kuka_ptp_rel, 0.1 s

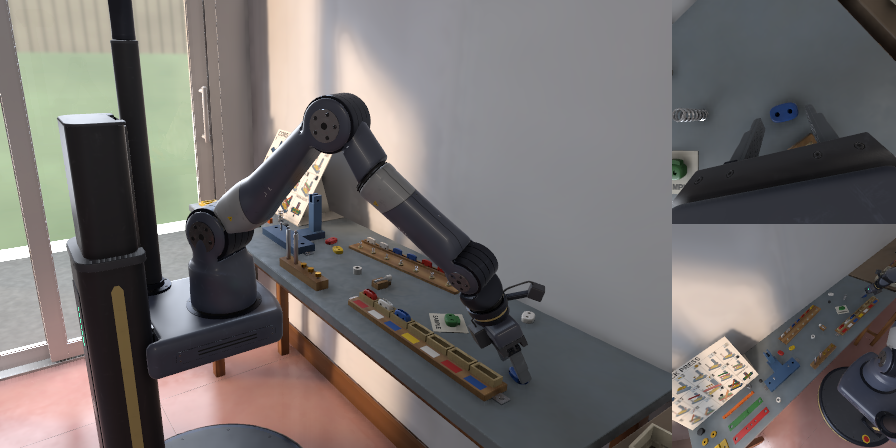R joints 60 53 73 29 35 -59, 421 -498 32, 43 -18 -88, -39 -92 0, 61. Torso joints 413. Base. Camera -295 -988 570, 52 79 -32, 84 -54 2

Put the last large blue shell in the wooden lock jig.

PTP_REL {A1 -0.03, A2 0.44, A3 0.01, A4 0.33, A5 -0.41, A6 -0.38}
